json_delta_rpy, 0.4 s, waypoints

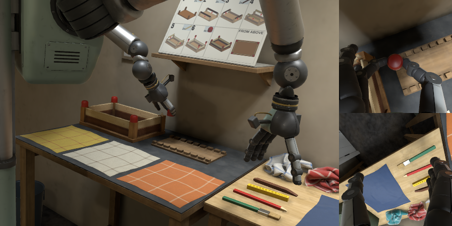R 508 -380 168, 0 0 -100, 0 100 0, 126, tips 0 -75 145, 23 74 147, 0 74 147, -23 74 147. L 581 294 136, 66 10 -74, 2 -99 -11, 24, tips 0 21 144, 23 -78 145, 0 -21 146, -23 -78 145. Base. Camera -138 -969 480, 48 85 -24, 88 -47 9

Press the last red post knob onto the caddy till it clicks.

{"right": {"position": {"x": 0.0, "y": 0.3, "z": 0.2}, "rotation": {"roll": 0.0, "pitch": -0.1, "yaw": 0.0}}, "left": {"position": {"x": 1.2, "y": 64.6, "z": -0.4}, "rotation": {"roll": -0.1, "pitch": 0.0, "yaw": 0.5}, "grip": 0.08, "thumb": {"thumb_x": 0.0, "thumb_y": -29.6, "thumb_z": -14.7}, "index": {"index_x": 0.0, "index_y": -0.1, "index_z": -0.1}, "middle": {"middle_x": 0.0, "middle_y": 44.8, "middle_z": -27.0}, "ring": {"ring_x": 0.0, "ring_y": 0.4, "ring_z": 0.2}}, "base": {"forward": 0.0, "left": -0.1, "turn_left": 0.0}}
